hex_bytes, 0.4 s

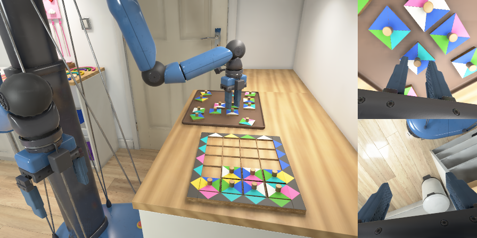R -266 346 373, 0 100 0, 49 0 87, 94. L 207 383 898, 0 100 0, 90 0 44, 33. Base. Camera 430, -2 44 90, 100 5 0

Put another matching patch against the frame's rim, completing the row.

8008008008008008000008058068C2800800800A68800800800
